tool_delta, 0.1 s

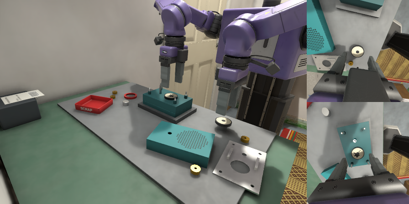R 70 198 607, 0 100 0, 69 0 73, 66. L 228 236 488, 0 100 0, 69 0 73, 66. Base. Camera 325, 1 42 91, 100 -2 0

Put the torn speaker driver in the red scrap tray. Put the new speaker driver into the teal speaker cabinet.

R501500533 L500499516500500500500 B500500500
